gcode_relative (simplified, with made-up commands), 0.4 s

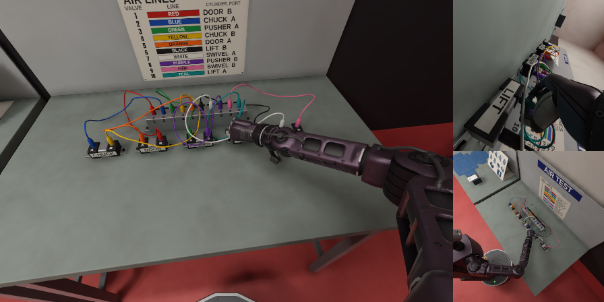R 636 -34 51, 92 13 -37, -14 99 0, 1, tips 15 29 90, 16 48 92, 5 37 52, -8 36 47, -18 35 43. Base. Head 0 50. Camera 130 -2 529, 64 0 -77, 0 -100 0

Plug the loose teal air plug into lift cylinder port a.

G91 G1 X0.0 Y0.0 Z0.0 A0.0 B0.0 C0.0 S6.9
M100 (thumb) -3.5 -27.6 15.1
M100 (index) -5.7 28.6 14.8
M100 (middle) 0.0 -0.7 8.4
M100 (ring) 0.5 -1.2 5.7
M100 (little) 0.6 -1.5 4.5
